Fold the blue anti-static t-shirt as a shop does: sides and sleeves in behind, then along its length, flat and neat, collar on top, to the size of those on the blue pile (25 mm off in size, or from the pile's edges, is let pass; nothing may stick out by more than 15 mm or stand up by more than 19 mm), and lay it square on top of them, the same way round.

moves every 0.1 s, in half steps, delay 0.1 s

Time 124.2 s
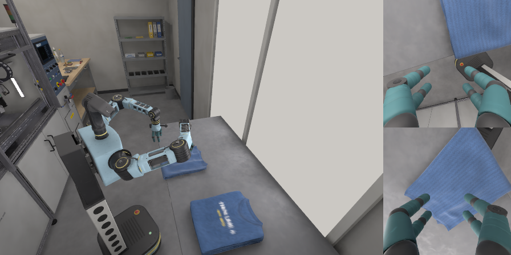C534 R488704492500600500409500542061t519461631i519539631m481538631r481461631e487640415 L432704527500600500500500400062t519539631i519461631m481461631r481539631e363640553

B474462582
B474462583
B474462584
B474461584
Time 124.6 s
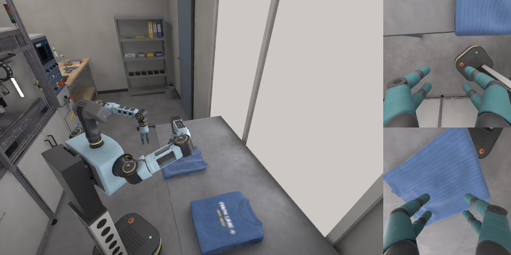C534 R473704500500600500402500518061t519461631i519539631m481538631r481461631e491640425 L410704520500600500525500403062t519539631i519461631m481461631r481539631e336640528

B474461584
B475462583
B475463581
B475464579
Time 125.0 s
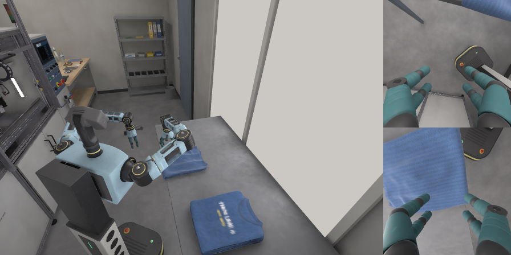C534 R457704504500600500400500492061t519461631i519539631m481538631r481461631e493640436 L390704507500600500549500413062t519539631i519461631m481461631r481539631e317640496

B476465576
B477466573
B478468570
B479470566
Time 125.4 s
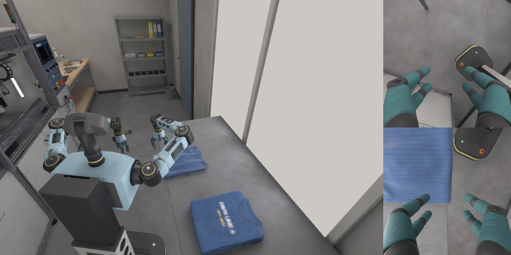C534 R441704504500600500405500470061t519461631i519539631m481538631r481461631e492640446 L375704492500600500567500426062t519539631i519461631m481461631r481539631e307640464

B481472561
B482475556
B483477551
B485480545
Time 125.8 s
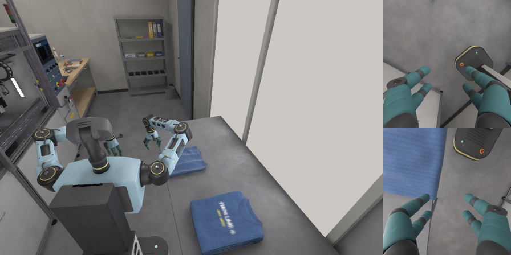C534 R429704502500600500412500453061t519461631i519539631m481538631r481461631e489640454 L367704478500600500580500440062t519539631i519461631m481461631r481539631e304640437

B488483539
B489485533
B491488526
B493491520
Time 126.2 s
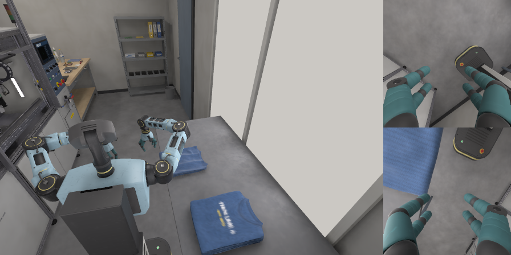C534 R422704499500600500418500443061t519461631i519539631m481538631r481461631e487640459 L363704468500600500586500449062t519539631i519461631m481461631r481539631e305640419

B496494513
B498497506
hold
hold
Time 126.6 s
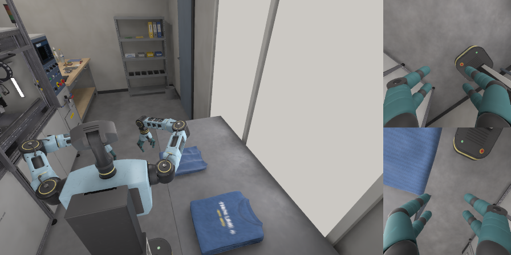C534 R420704498500600500419500441061t519461631i519539631m481538631r481461631e486640460 L362704465500600500588500452062t519539631i519461631m481461631r481539631e306640413

hold
hold
R500504502502502496500 L511500487500496496500
R498510508504506494500 L521502477500492492500
